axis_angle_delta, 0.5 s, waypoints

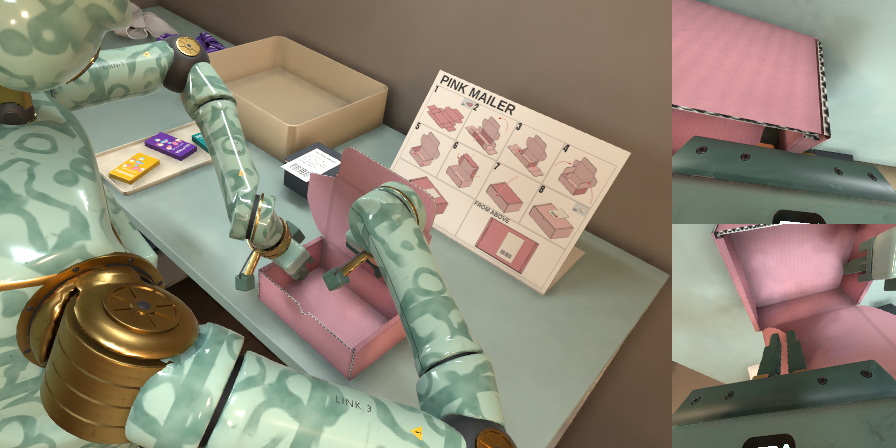R 506 -144 144, 41 26 -87, -22 96 18, 10. L 480 39 20, 52 6 -85, -12 99 0, 12. Base. Camera 9 -545 733, 54 57 -62, 78 -62 10

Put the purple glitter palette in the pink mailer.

right position: -3.3 -7.1 -3.3; rotation: 0.10 0.99 0.05 21.5; gripper: 7.4
left position: -0.2 0.2 4.0; rotation: -0.06 1.00 -0.03 5.7; gripper: 2.2
base: 0.0 0.0 0.0
